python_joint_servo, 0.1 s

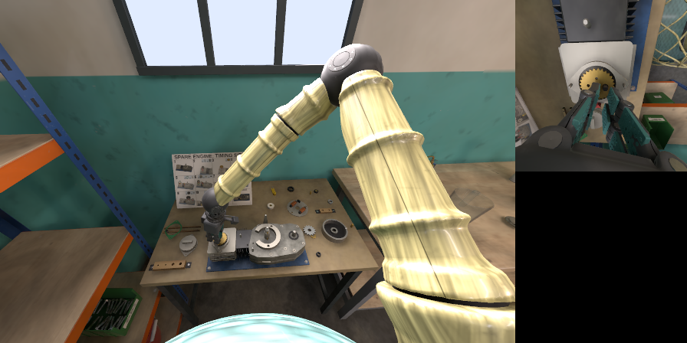R joints 121 4 47 119 -82 -33 31, 543 139 932, 6 17 -98, -95 32 0, 16. Torso joints 714. Camera 137 -8 1575, 79 -6 -61, -7 -100 0
arm.servo_j([2.118, 0.065, 0.813, 2.081, -1.438, -0.574, 0.539])
arm.gripper.move(0.016)
torso.move(0.714)

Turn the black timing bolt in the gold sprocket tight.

arm.servo_j([2.066, 0.092, 0.863, 2.052, -1.356, -0.665, 0.103])
